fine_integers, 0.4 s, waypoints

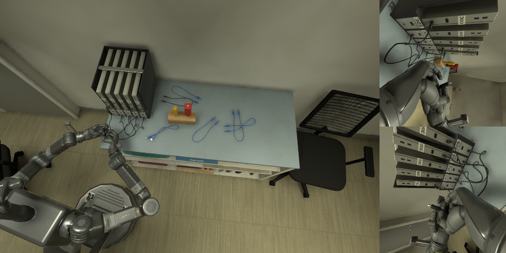R 535 -39 202, 23 96 13, 81 -12 -58, 0, tips 18 37 105, 19 52 107, 6 45 63, -10 42 56, -22 41 51. L 547 -56 218, 14 -92 38, -82 10 56, 13, tips 17 -27 107, 18 -66 108, 7 -44 73, -10 -40 65, -22 -40 58. Base. Camera 326 -657 1354, 34 11 -93, 34 -94 1
53491,-3906,20172,-14174,-5219,-9630,0,1771,3711,10546,1941,5214,10734,645,4467,6296,-974,4247,5597,-2178,4121,5119,54745,-5610,21782,11480,-4651,9427,1252,1746,-2723,10660,1762,-6568,10760,651,-4383,7339,-1029,-4034,6452,-2167,-3955,5757,0,0,0

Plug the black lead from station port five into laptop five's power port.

53708,-4792,20426,-14152,-5284,-9571,0,1882,4794,9948,2120,4201,10085,646,4476,6299,-988,4191,5610,-2144,4123,5123,54322,-2594,20400,11482,-4652,9426,1231,1747,-2764,10657,1776,-6532,10753,650,-4380,7399,-1036,-4002,6619,-2094,-3966,5882,13,4,10
